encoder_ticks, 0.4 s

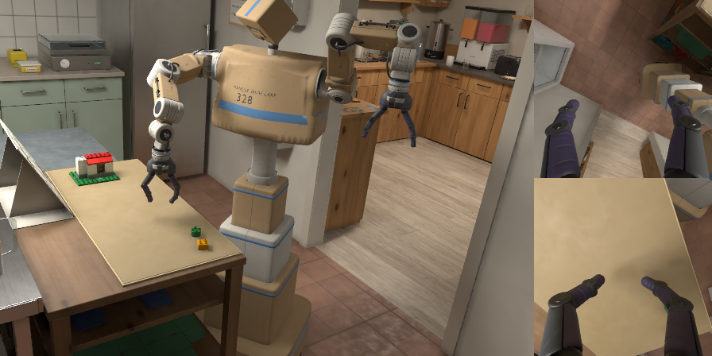R joints 93 4 -120 54 -66 19 30, 488 -175 81, 0 0 -100, -40 91 0, 53, tips 0 -35 146, 0 35 146. L joints 137 -2 93 95 84 46 -94, 300 502 382, 0 0 -100, 0 -100 0, 126, tips 0 75 146, 0 -74 147. Torso joints 598. Base. Camera 1818 657 831, -87 -31 -38, -36 93 9
3107,2095,677,2665,1298,2268,2386,53,0,-35,146,0,35,146,3603,2027,3105,3125,3007,2570,978,126,0,75,146,0,-74,147,598,0,0,2048

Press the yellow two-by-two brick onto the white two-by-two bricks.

3104,2083,670,2645,1298,2279,2380,54,0,-36,146,0,35,146,3601,2035,3112,3112,3005,2570,986,126,0,75,146,0,-74,147,598,15,20,2067
